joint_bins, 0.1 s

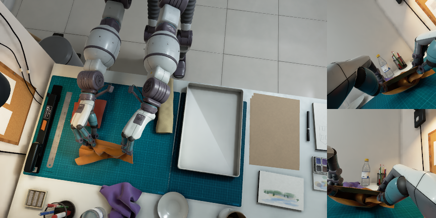R joints 22 2 4 88 21 -14 12, 807 -222 57, 70 33 -63, 71 -41 57, 0, tips 21 47 154, 31 63 155, 6 60 154. L joints 27 -23 2 86 -164 25 140, 815 -70 87, 62 -17 -76, -74 20 -64, 0, tips 25 -46 155, 30 -66 156, 6 -60 155. Torso joints 528. Base. Camera 924 78 1038, -29 -3 -96, -14 99 1

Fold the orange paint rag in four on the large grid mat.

128 128 128 128 127 128 128 0 128 128 128 128 128 128 128 128 128 129 141 118 127 139 127 133 1 128 127 128 128 129 127 128 128 128 128 128 128 128
